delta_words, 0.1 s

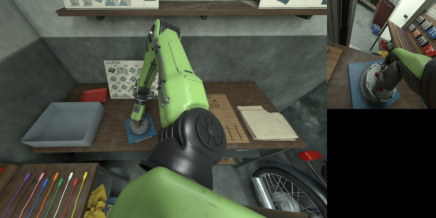R -140 602 360, 0 100 3, -39 2 -92, 5, tips 18 33 105, 19 60 108, 6 45 70, -10 42 62. Base. Head -66 52. Camera 694, 0 79 61, 100 0 0

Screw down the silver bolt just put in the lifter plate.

R right 0 tipaway 0 close 2t490502500i508497500m500500499r500500500 B500500500
